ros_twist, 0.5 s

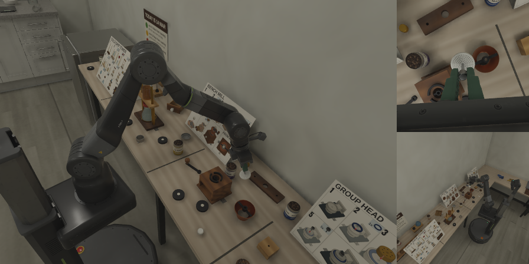R 544 -362 239, 25 -17 -95, -48 -88 3, 12. Base. Camera -97 -709 982, 55 54 -64, 74 -67 7

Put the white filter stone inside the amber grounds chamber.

twist: {linear: {x: -0.028, y: 0.233, z: 0.028}, angular: {x: -0.02, y: -0.02, z: 0.33}}
gripper: {position: 0.001}
cmd_vel: {linear: {x: 0.000, y: 0.000}, angular: {z: 0.000}}
